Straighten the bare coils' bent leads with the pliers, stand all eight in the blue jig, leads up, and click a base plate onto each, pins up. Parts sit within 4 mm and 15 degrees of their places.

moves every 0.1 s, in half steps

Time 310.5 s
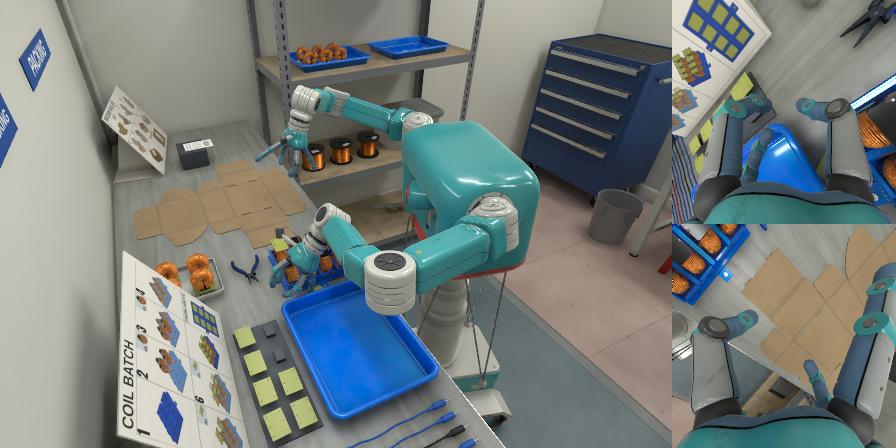C536 R459651533466593485457499590075t500456623i596500608m500544623r404500608e495626607 L463685438439573470456500590039t500527623i526500623m500474623r410500612e524634388

L502504499r498500499
L503504501r498500499
hold
L501496502r497500498
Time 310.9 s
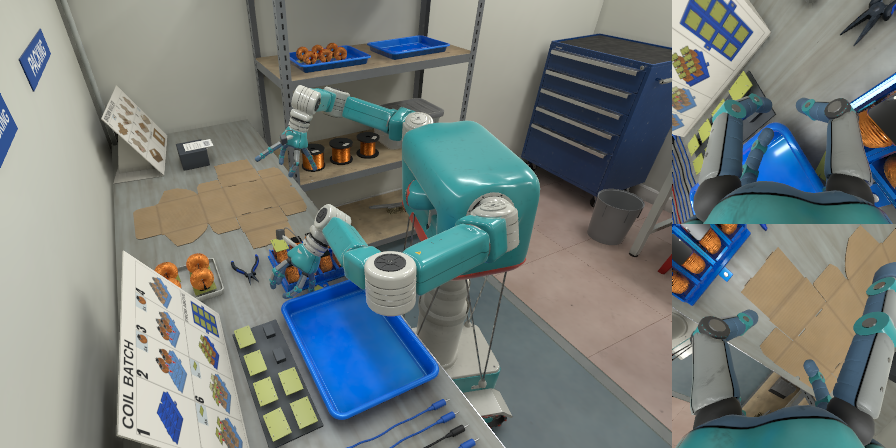C536 R459651533466593485457499590075t500456623i596500608m500544623r404500608e495626607 L463685438439573470456500590039t500527623i526500623m500474623r410500612e524635388

L500496500
Lr496500497
hold
Lr497500498
hold
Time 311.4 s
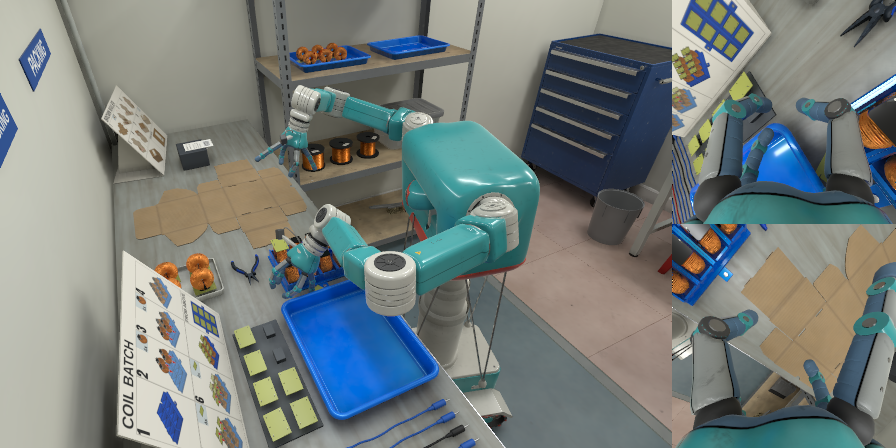C536 R459651533466593485457499590075t500456623i596500608m500544623r404500608e495626607 L463685438439573470456500590039t500527623i526500623m500474623r407500610e524635388

L496498497r497500498
L487496493r497500497
L478496489r497500497
L474496487r498500498
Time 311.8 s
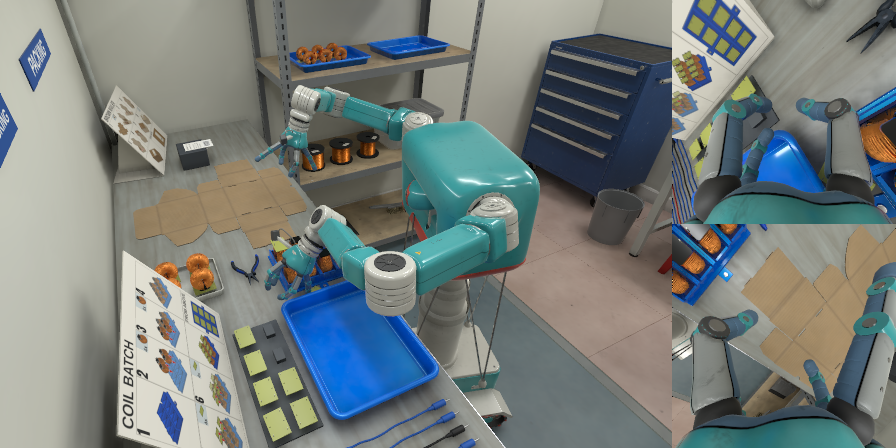C536 R459651533466593485457499590075t500456623i596500608m500544623r404500608e495626607 L459685436439573470456500590039t500527623i526500623m500474623r405500609e524635388

L473496488r498500499
L473496488r499500499
L473498488r499500500
L474498487
